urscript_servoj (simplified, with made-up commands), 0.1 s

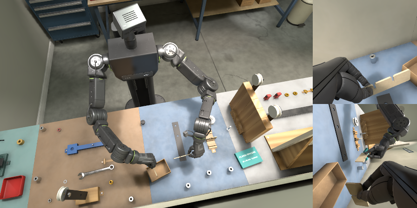R joints 63 14 -43 65 80 -65 -83, 665 5 137, 54 24 -81, -23 96 13, 0, tips 12 34 105, 14 45 106, 5 38 54, -8 35 48, -18 35 43. L joints 57 42 -46 87 57 -71 52, 633 211 104, -3 -41 -91, -98 -19 12, 0, tips 12 -32 104, 14 -43 106, 5 -38 54, -9 -35 48, -18 -35 44. Torso joints 702. Base. Camera 827 41 1098, -48 4 -88, 17 98 -5
right: servoj([1.1048, 0.2367, -0.7511, 1.1373, 1.3987, -1.1263, -1.4462])
right: rq_move(255)
right: set_thumb([0.012, 0.034, 0.105])
right: set_index([0.014, 0.045, 0.106])
right: set_middle([0.005, 0.038, 0.054])
right: set_ring([-0.008, 0.035, 0.048])
right: set_little([-0.018, 0.035, 0.043])
left: servoj([1.0016, 0.7369, -0.8088, 1.5216, 0.9953, -1.2381, 0.9035])
left: rq_move(255)
left: set_thumb([0.012, -0.032, 0.104])
left: set_index([0.014, -0.043, 0.106])
left: set_middle([0.005, -0.038, 0.054])
left: set_ring([-0.009, -0.035, 0.048])
left: set_little([-0.018, -0.035, 0.044])
set_torso([0.702])
set_base([0.000, 0.000, 0.0000])

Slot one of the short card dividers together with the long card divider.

right: servoj([1.1048, 0.2372, -0.7508, 1.1381, 1.3990, -1.1265, -1.4460])
right: rq_move(254)
right: set_thumb([0.014, 0.044, 0.102])
right: set_index([0.015, 0.037, 0.104])
right: set_ring([-0.008, 0.035, 0.049])
left: servoj([1.0870, 0.5918, -0.9672, 1.5314, 0.7951, -1.2577, 1.1734])
left: set_thumb([0.013, -0.040, 0.102])
left: set_index([0.016, -0.036, 0.103])
left: set_ring([-0.008, -0.035, 0.048])
